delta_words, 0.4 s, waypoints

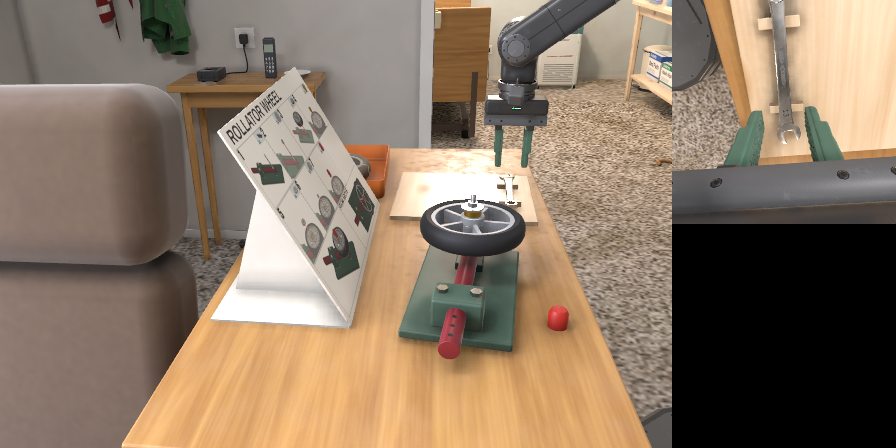R 323 386 1146, 0 100 0, -98 0 20, 38. Camera 457, -1 41 91, 100 4 0

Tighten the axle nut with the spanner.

R left 3 down 33 near 8 tipaway 0
